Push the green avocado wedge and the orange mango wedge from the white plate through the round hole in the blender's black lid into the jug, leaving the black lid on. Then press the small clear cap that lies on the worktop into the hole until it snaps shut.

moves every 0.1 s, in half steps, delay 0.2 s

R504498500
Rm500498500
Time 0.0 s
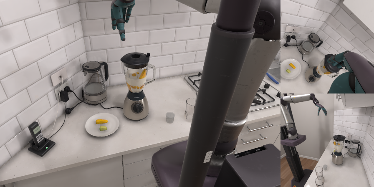C536 R481567432500600500470500595096t515488623i521606624m504606625r487607622l472604602e560531352

Ri498500500m500481499r500489501l500498501
Ri496500500m500456485r500458494l502476507
R504500498i495500500m502445462r502437467l506446496
Rm502460457r503450448l507439468
Ri498500500m502483470l505462455
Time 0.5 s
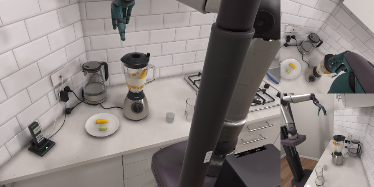C536 R481567432500600500470500595080t515488623i517606624m504560609r488561613l474576609e560531352

Rl501490465
Rm500499494l500501487
Rt500501500i500499500m500500495r500501495l500501494
R500516504t500512501i500489501
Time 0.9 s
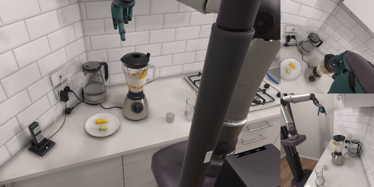C536 R481567432500600500470500595071t515488623i515605624m506543578r490539571l478538563e560531352

R494544512500500502500t500514501i500487501
R487578522500500504500t500515501i500485501
R483606528498500506500t500513500i500486500
R479622531t500513500i500487500
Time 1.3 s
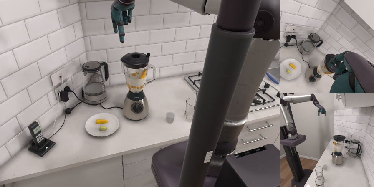C536 R479573434500600500470500595050t515502624i515591625m506544574r490540566l479539560e559531353

R479630533498502506500t500508500i500494500
R477632533500502506500t501523497i501480497m500500497r500500497l501501498
R477632533500500506500t500503500i500498500m501500500r499500500l501500500
R477630533500500506500t501510499i501489499m500500499r500500499l500500499
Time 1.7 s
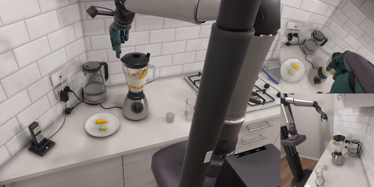C536 R475594439497600499470500595027t515518624i516576625m506544574r490540566l479539559e556531358

R477630533498500506500t499492501i499508501m500500502r500500501l500500501
R479630533498500506500
R479632531498500506500m500500501
R479632531500502506500t500497500
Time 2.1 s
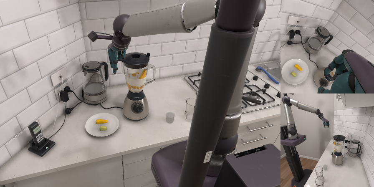C536 R471615445494600498470501595025t515519624i515575625m506543574r490540566l479539559e549532369

R477632533500502508500
R477630533
R477630533500500506500
R479630531500500506500
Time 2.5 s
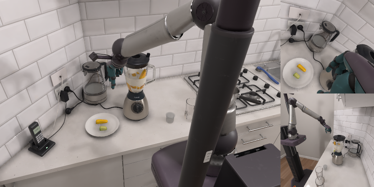C536 R466637451491600497471500596029t515516624i515578625m506543574r490540566l479539560e539536381

R479630531500500506500
R479630533500500506500
R477628535500502506500
R477630535500502506500
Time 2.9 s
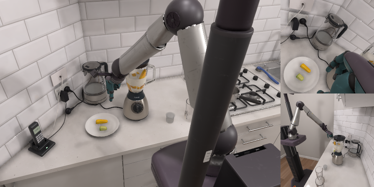C536 R462659456488599496471501596029t515516624i515578625m506543574r490540566l479539560e523544390

R477628535500502506500
R477626535500500506500
R477624535502500506500e368638486
R477626537502500508500e386644493
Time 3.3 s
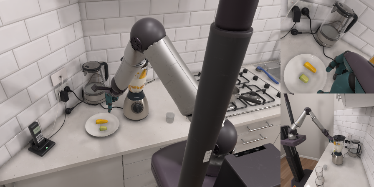C536 R458681462485599494471501596029t515516624i515578625m506543574r490540566l479539560e500560390

R475626535e408646501
R477614531500502506500e434630510
R481594525500502506500e456608513
R489564518
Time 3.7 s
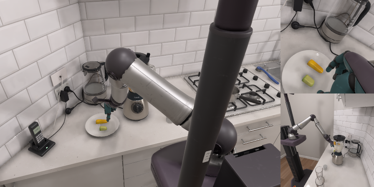C536 R454702467482598494471501596029t515516624i515578625m506543574r490540566l479539560e484583391

R496534510
hold
hold
hold
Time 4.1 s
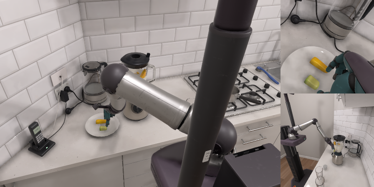C536 R452711470480598494472500596029t515516624i515578625m506543574r490540566l479539560e481592392

hold
hold
R504496500
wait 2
R504496498
hold
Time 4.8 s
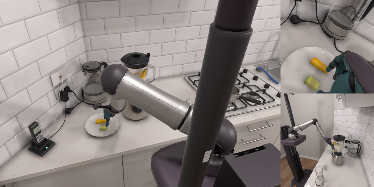C536 R452711470480598494472500596029t515516624i515578625m506543574r490540566l479539560e481592392

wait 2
R488522494t500506500i500496500
R476546489500498500500
R474566489i500496500
R482566491t500504500i500496500
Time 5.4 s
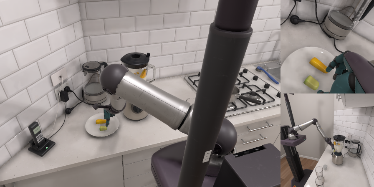C536 R451712470480598494472500596026t515519624i515576625m506543574r490540566l479539560e480595392

R494546496t500504500i500496500
Ri500496500
Rt500504500i500496500
Rt500504500i500496500
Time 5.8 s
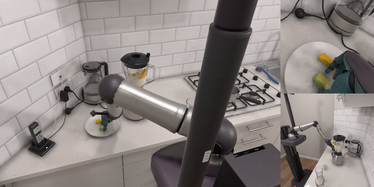C536 R448722469480598494471501596018t515524624i515571625m506543574r490540566l479539560e478603392

Rt500504500i500496500
Rt500505500i500496500
Rt500505500i500496500
Rt500506500i500496500
